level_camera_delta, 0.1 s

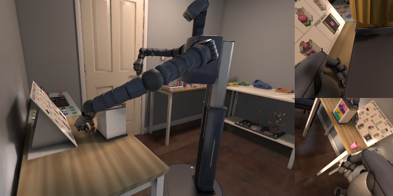R -66 170 1485, 0 100 -1, -34 -1 -94, 29, tips 15 25 124, 24 69 125, 6 69 125, -10 40 66, -22 40 59. L -310 416 831, 16 91 37, 92 0 -39, 26, tips 15 -27 124, 23 -67 125, 6 -67 125, -10 -40 66, -21 -39 60. Base. Camera 437, 1 26 97, 100 -3 0

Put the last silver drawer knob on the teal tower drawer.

R500500500500500500499t500500500i500500500m500500500r500500500l500500500 L500500501500500500499t500499500i500502500m500502500r500500500l500500500 B500500500
